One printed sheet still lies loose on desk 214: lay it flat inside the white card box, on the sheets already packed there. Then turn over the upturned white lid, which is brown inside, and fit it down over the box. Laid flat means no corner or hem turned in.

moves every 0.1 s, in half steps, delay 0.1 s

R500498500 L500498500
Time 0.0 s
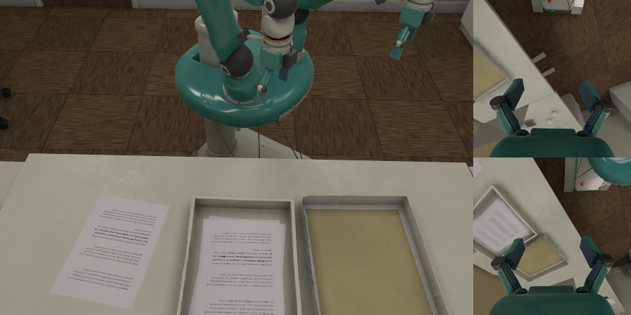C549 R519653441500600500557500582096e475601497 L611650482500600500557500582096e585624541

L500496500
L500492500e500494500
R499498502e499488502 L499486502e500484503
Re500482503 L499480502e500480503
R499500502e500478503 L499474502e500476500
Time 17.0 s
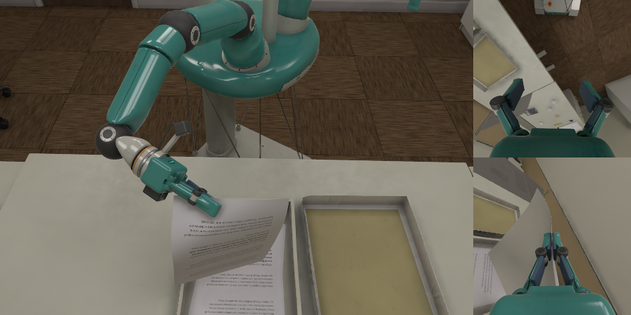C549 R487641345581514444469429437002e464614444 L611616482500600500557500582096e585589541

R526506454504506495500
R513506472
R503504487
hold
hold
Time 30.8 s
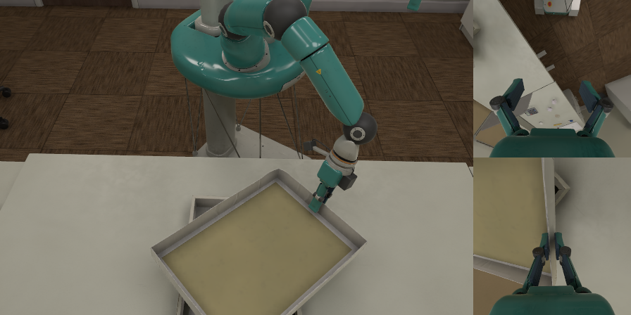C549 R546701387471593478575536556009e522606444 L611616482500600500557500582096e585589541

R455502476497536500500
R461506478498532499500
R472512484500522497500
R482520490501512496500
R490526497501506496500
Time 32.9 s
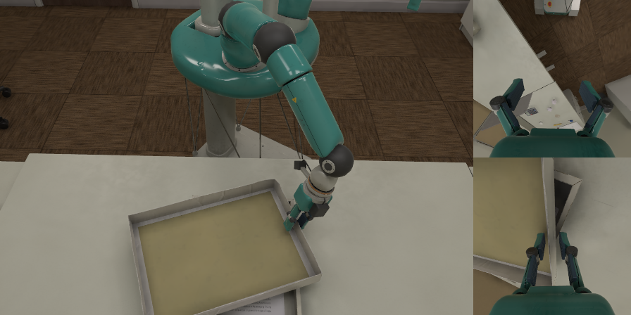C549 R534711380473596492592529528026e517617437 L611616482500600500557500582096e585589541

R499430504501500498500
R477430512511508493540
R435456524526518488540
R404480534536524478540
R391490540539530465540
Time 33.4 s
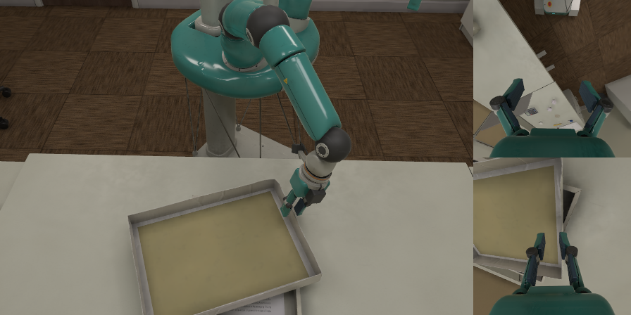C549 R531697382476597498594524526026e511609440 L611616483500600500557500582096e585589541

R390486541538532454500
R397474536532534443500
R403466529521534434500
R408466523512534429500
R409474515502536429500
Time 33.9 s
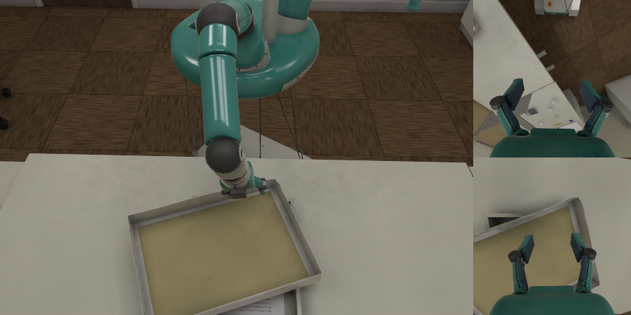C549 R500692393528591530596472495068e484607440 L611616482500600500557500582096e585589541

R407484508494540430500
R401494509485542433500
R393506510479546438500
R388512513474548447500
R383512515471550457500
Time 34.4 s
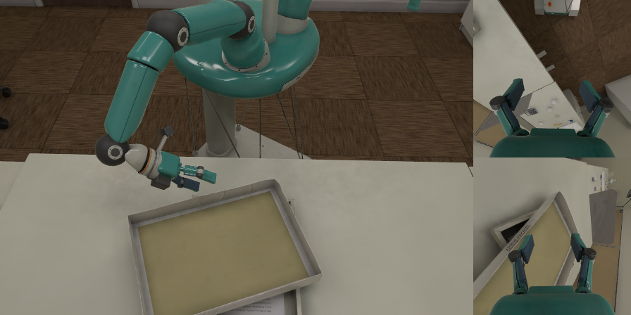C549 R473689397584554501553419473068e455617447 L611616482500600500557500582096e585589541

R392514514469548466500
R406520513471542473500
R428530508474534478500
R451542503477528481500
R474556499480522483500
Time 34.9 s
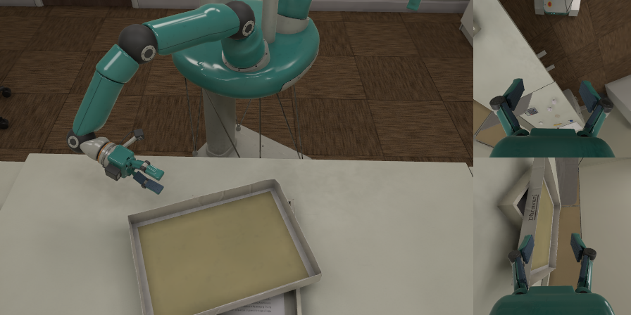C549 R447693400587523457517403483068e436632458 L610616483500600500557500582096e585589541

R495570496482518485500
R507566495485514487500
R508546499489510491500
R504524501495506496500
hold
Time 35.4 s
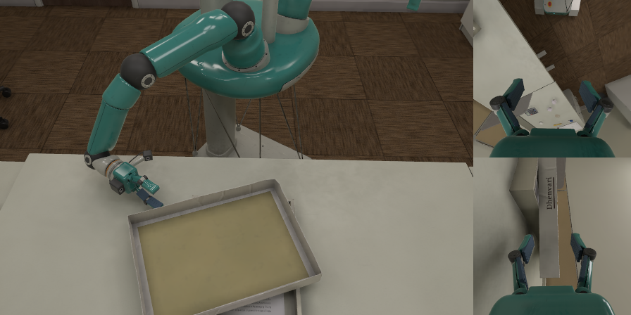C549 R443711400579501439501400500068e433653460 L610616482500600500557500582096e585589541

hold
hold
R506498492
R513498482
R519498474
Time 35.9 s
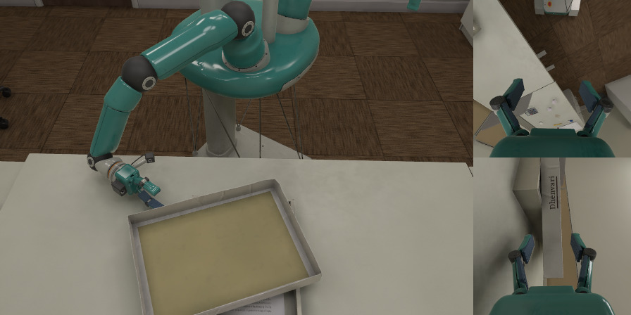C549 R444712400579500438500400500068e434654459 L610616482500600500557500582096e585589541

R526498469
R529496472
R530496476
R525498482
R519498487
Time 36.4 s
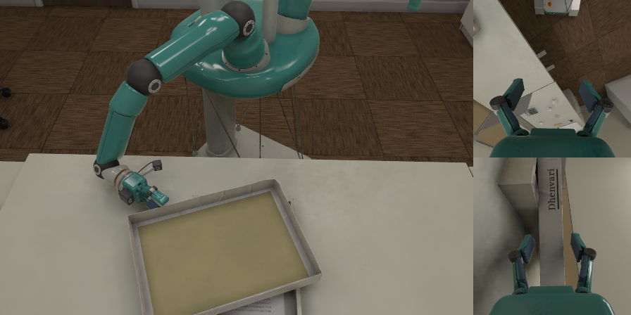C549 R451712392579500439500400500068e438653455 L611616482500600500557500582096e585589541

R509498492
hold
hold
R499498502498500499470
hold
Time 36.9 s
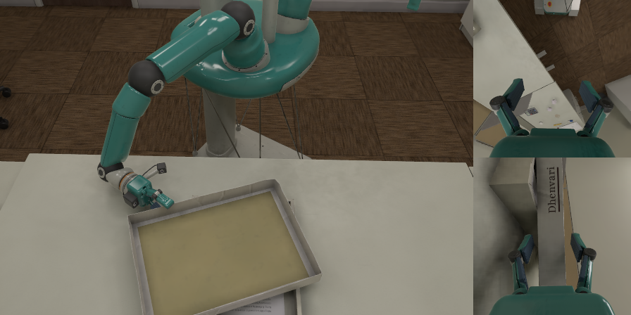C549 R453712390579500439500400500068e439653454 L611616482500600500557500582096e585589541

hold
R500498500
hold
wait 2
R500498500500500500493
R500498500500500500504
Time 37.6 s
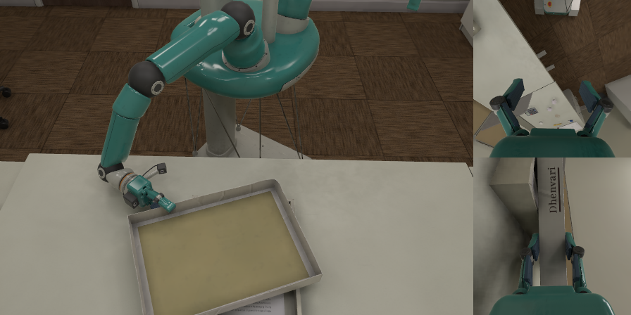C549 R453712390579500439500400501042e439654454 L611616482500600500557500582096e585589541

hold
hold
hold
hold
hold
R500488500504498501500
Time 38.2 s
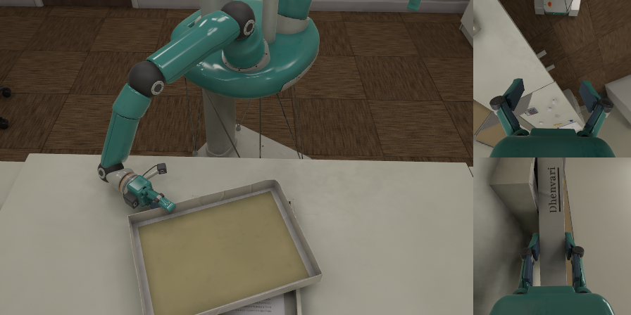C549 R453712390579500439500400501041e439654454 L611616482500600500557500582096e585589541

R498478499507498501500
R498462496512500502500
R499446494515500504500
R502424494522500505500
R507404495527500505500
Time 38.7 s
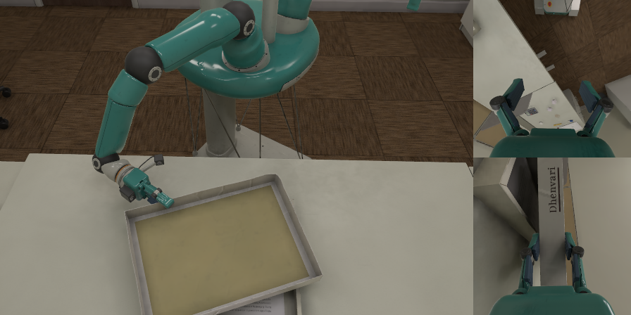C549 R453704389579507439502400492041e439642453 L610616482500600500557500582096e585589541

R509390495535500505500
R509382495539502506500
R511378496543504507500
R513378497546508507500
R513384497549516507500
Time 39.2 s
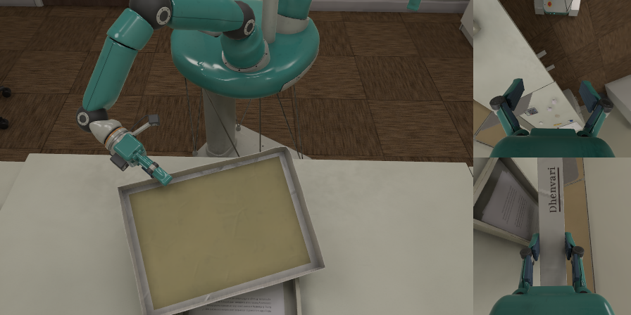C549 R456672387575537445509412453041e449607458 L611616482500600500557500582096e585589541

R514392499553520505500
R511404499554524501500
R507418495552530499500
R505432494551538495500
R505442494550546493500
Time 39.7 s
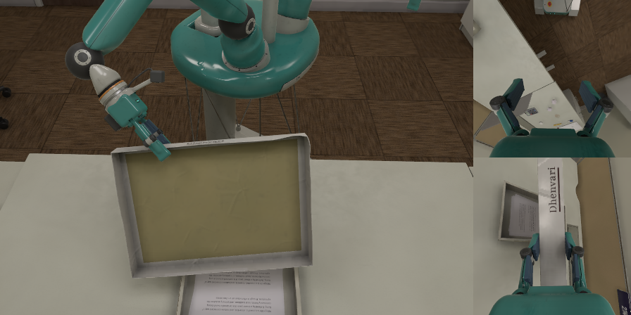C549 R459648387563563455499443418041e463586467 L611616482500600500557500582096e585589541

R507454495549550488500
R507466495547552484500
R507478495545554477500
R508486494542556475500
R508494494538556470500
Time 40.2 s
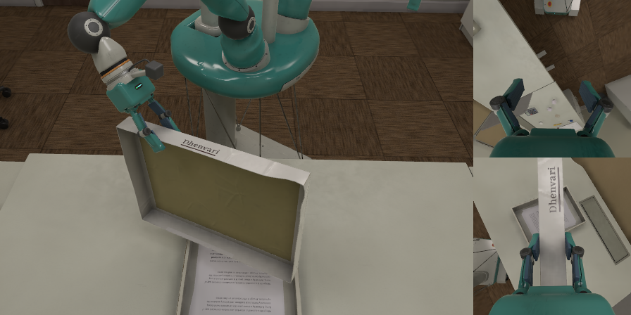C549 R461637385552576461453487413041e468581469 L611616482500600500557500582096e585589541

R509502492535556467500
R511514493534554463500
R514524493531552456500
R514538493530548452500
R515552492528544448500
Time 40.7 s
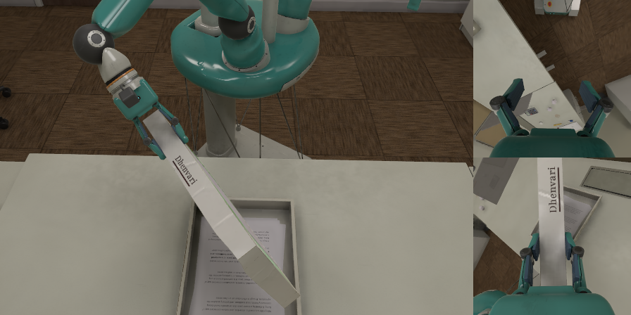C549 R464641383557570457419539456041e467582468 L611616482500600500557500582096e585589541

R515570492525538442500
R513584490520534439500
R512598489516530438500
R508608491514526439500
R508606491510520444500
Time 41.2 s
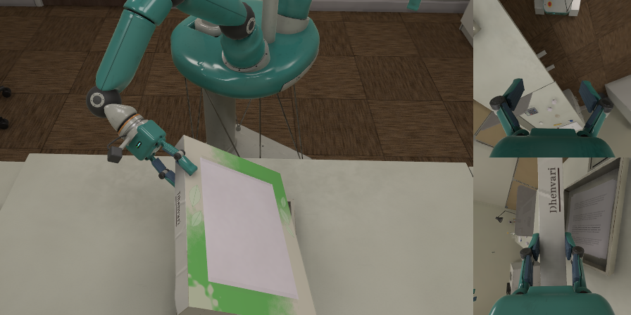C549 R468661380573545448443581490041e459594459 L611616482500600500557500582096e585589541

R506598492507514451500
R507580495507510457500
R508558496509508464500
R507536498508506475500
R504518498506504484500
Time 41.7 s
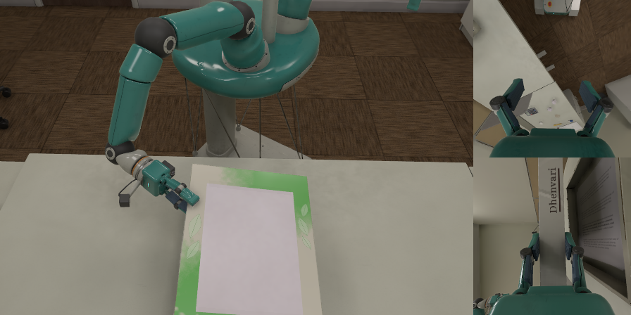C549 R470687378579513440487599504041e450620449 L610616482500600500557500582096e585589541

R501506498
R500500500500500497500
hold
hold
R502508501502500501500
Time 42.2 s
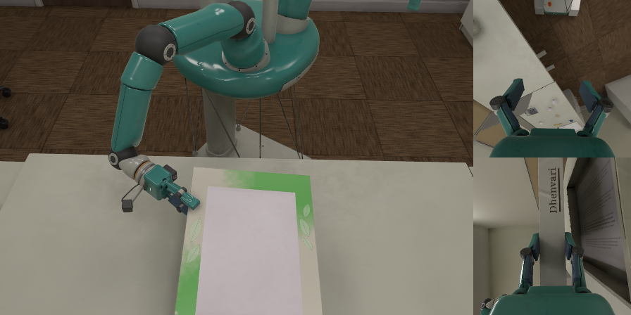C549 R470689378578510439492599506041e450625448 L611616482500600500557500582096e585589541

R502522501
R502532501500500503500
R500538503502500504500
R499536502
R499530502
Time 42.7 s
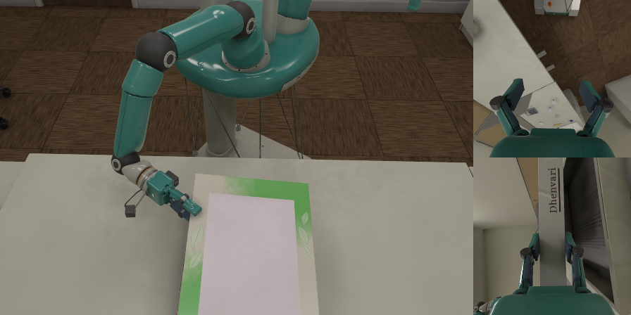C549 R471696378578514439489599508041e449629447 L611616482500600500557500582096e585589541

R495522506
R490514509
R486506514
R486502517
R488504514
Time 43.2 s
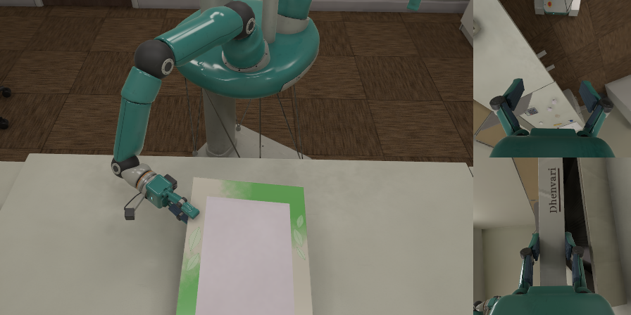C549 R468702380578514439489599508041e448634447 L611616482500600500557500582096e585589541

R491508511498500499500
R492514509497500497500
R495516506498500496500
R496514505
R497510503
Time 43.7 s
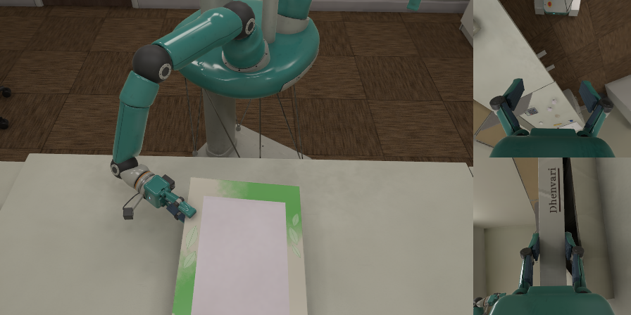C549 R466706383578512439491599507041e446638448 L610616482500600500557500582096e585589541

R499506502
hold
R500498500498500499500
hold
R500496500498500499523
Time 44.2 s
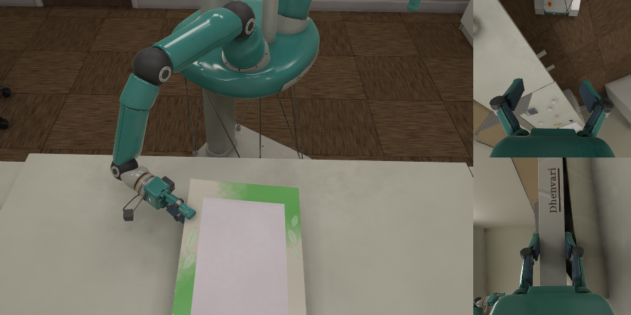C549 R466708383578512439491599507041e445640448 L611616482500600500557500582096e585589541

R500492500
R499488502
R499486502500500500500
R499488502
R500490500
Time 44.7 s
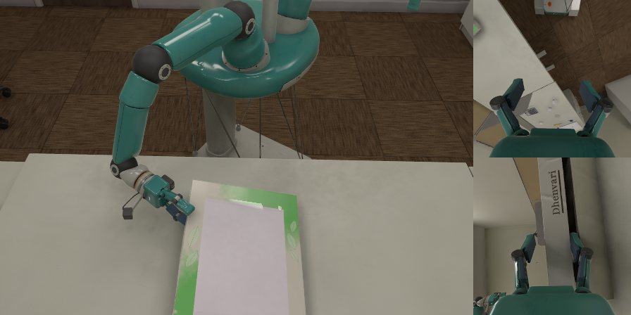C549 R466706383578511438491599507064e446638448 L611616482500600500557500582096e585589541

R499494502
R491494508
R480494515
R471492523
R465492526
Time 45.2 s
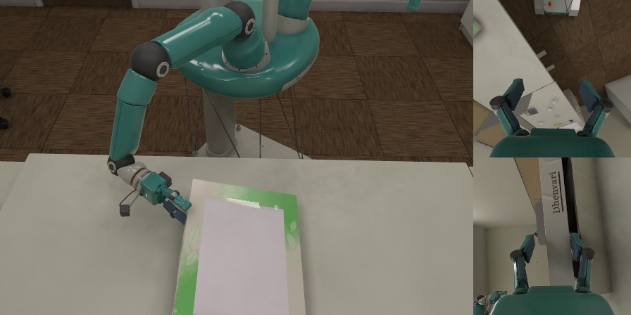C549 R464705385578512438491599507064e445637449 L611616482500600500557500582096e585589541

R465486526
R468478526
R476456519
R484440513
R491444508
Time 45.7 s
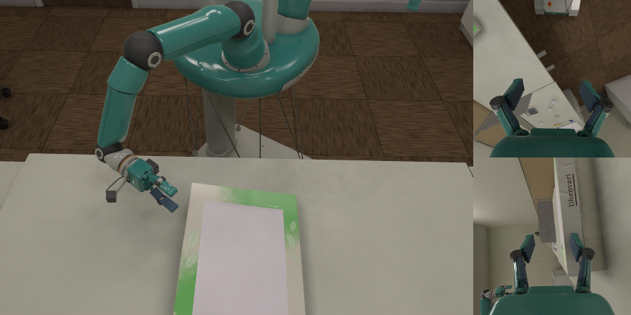C549 R455697391578511438491599507064e440632453 L610616482500600500557500582096e585589541

R493462505
R496482502
hold
R500498500
hold
R503498500500498500460
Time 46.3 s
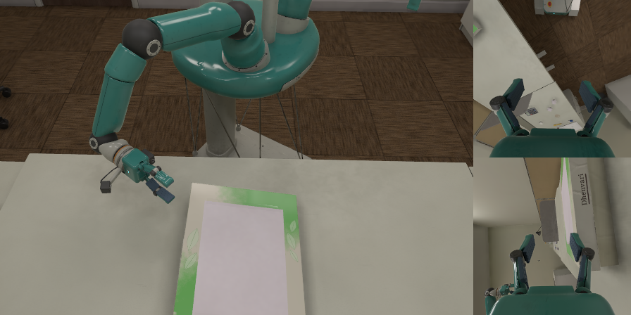C549 R454691392578512439491599507064e441625455 L611616482500600500557500582096e585589541

R518500500502492504460
R537504499502484510460
R561508499505470519500
R582512501504458529460
R600514505503444544460
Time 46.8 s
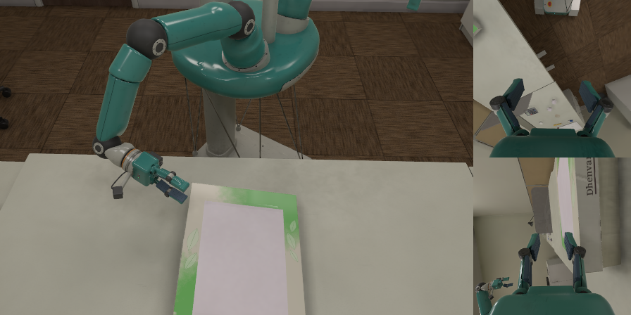C549 R465692392586522453479597507039e444624452 L610616482500600500557500582096e585589541

R609518507501434555468
R596514504492430563500
R578510497483430567500
R561508486475432568500
R553506474469432565500
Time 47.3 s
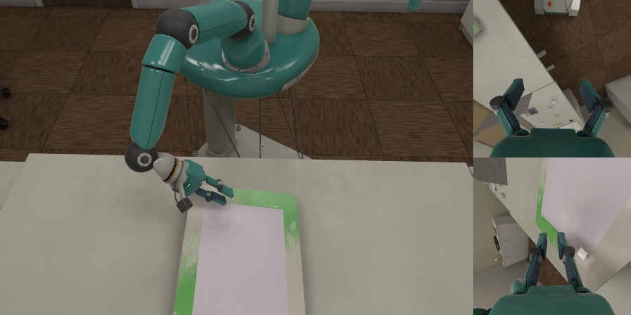C549 R490697392573568502435570472014e463613444 L611616482500600500557500582096e585589541

R552504460463432563500
R558506446459432559500
R574512442458430554500
R590520442457430548500
R603526451462434539500
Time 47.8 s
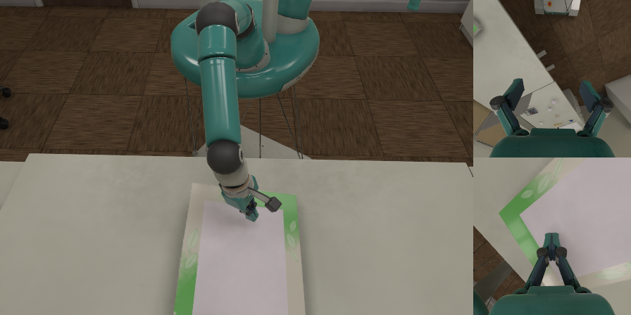C549 R506699380526597504445518419000e486607440 L611616482500600500557500582096e585589541

R610528462467438530500
R610526472468444523500
R602522478472450518500
R576530487480464512500
R545544493488478505500
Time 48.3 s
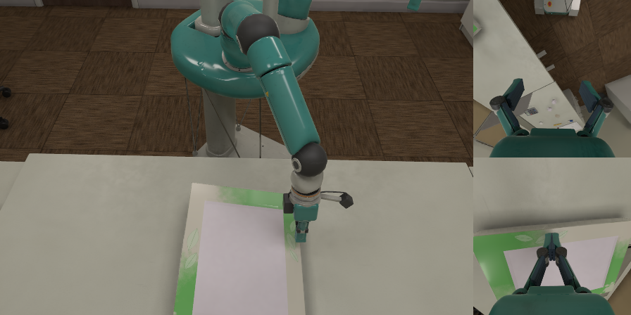C549 R537707368502597478502478403000e508612437 L611616482500600500557500582096e585589541

R517554498
R499554502
R487540503500500500500
R482520503
R479506503
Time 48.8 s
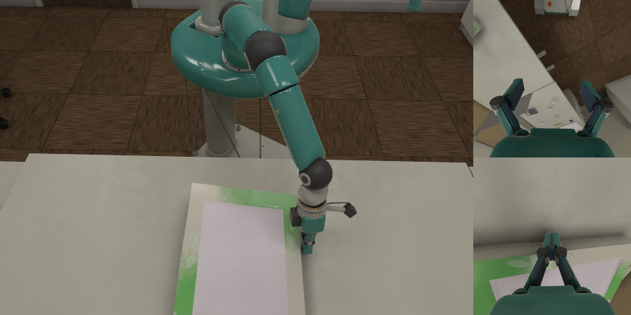C549 R541719368502597474509474404000e512621435 L611616482500600500557500582096e585589541

R480500502
R480498502
R482498500
R489496501
hold
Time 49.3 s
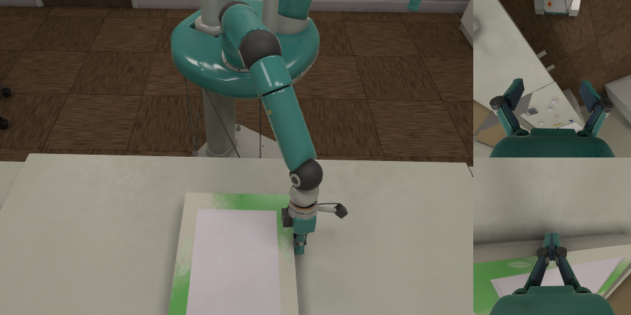C549 R535720368502597474509474404000e509620435 L611616482500600500557500582096e585589541

hold
hold
R500486500
R502472501
R500448500
R493432496
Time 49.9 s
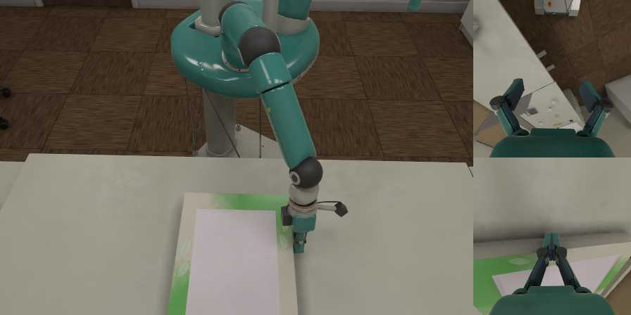C549 R535717368502597474508474404000e509618435 L611616482500600500557500582096e585589541

R457446485
R418472476
R398488470
R396494468
R399494471
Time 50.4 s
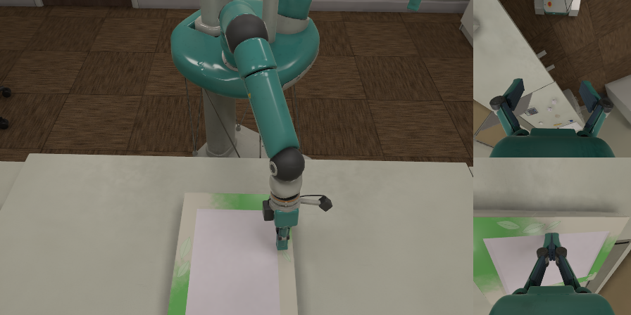C549 R521707363502597474508474404000e501612437 L611616482500600500557500582096e585589541

R407496472
R425508477
R449520486
R477526494
R494524498
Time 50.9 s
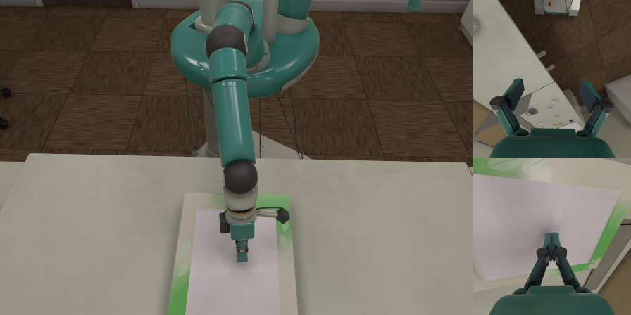C549 R498709357502597475509475404000e491618435 L610616482500600500557500582096e585589541

R499520502
R499512502
R499506502
hold
hold
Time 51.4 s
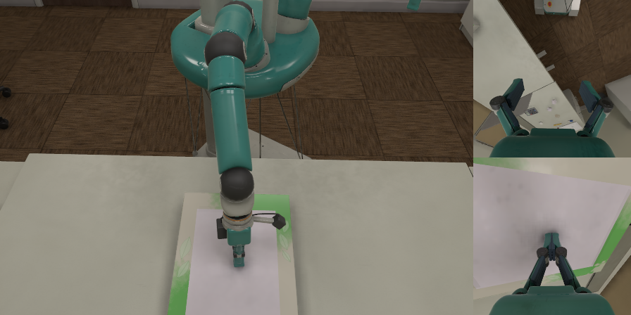C549 R498713357502597474509474404000e491621434 L611616483500600500557500582096e585589541

R500490500
R500476503500500500540
R500448513498500499540
R499426526500500500540
R502420548500500500540
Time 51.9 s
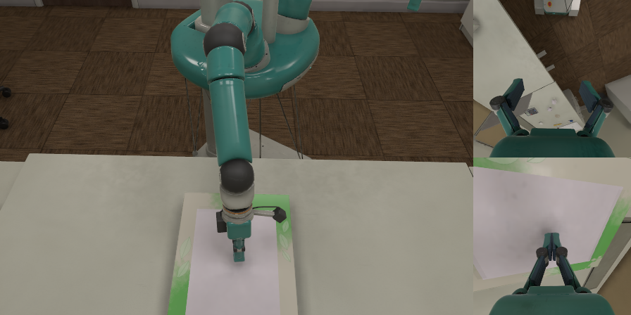C549 R498706358502596474508474404003e490616436 L611616482500600500557500582096e585589541

R502426569500500500540
R502430579500500500540
R502432579501500498540
R501436574503500500540
R500444565502500501533
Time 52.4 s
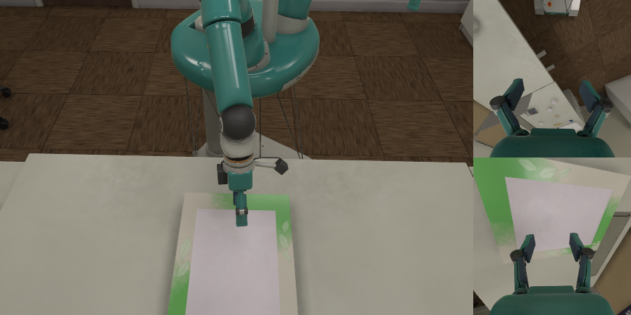C549 R498688375503596473508473404063e487592450 L611616482500600500557500582096e585589541

R502460548
R501474530
R500488513
hold
R499498502
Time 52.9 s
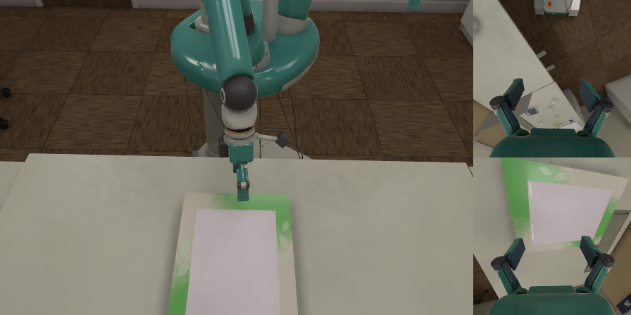C549 R499679387502596473509473404096e486582460 L611616482500600500557500582096e585589541

R499498502
hold
hold
hold
hold
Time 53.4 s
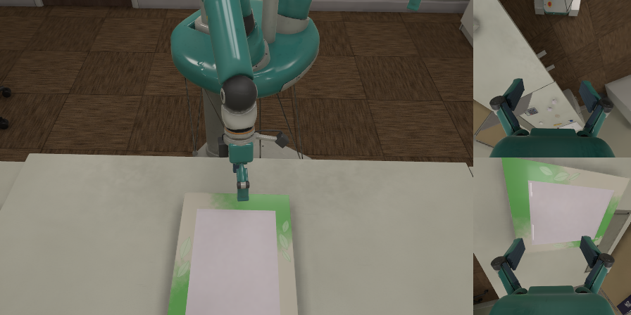C549 R499679387502597474509474404096e486582460 L611616482500600500557500582096e585589541

hold
hold
hold
hold
hold
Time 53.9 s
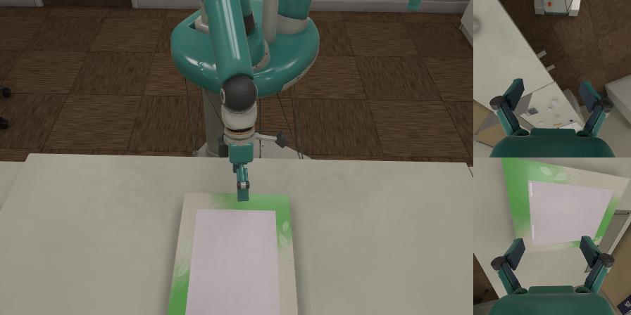C549 R499679387502597474509474404096e486582460 L611616482500600500557500582096e585589541

done
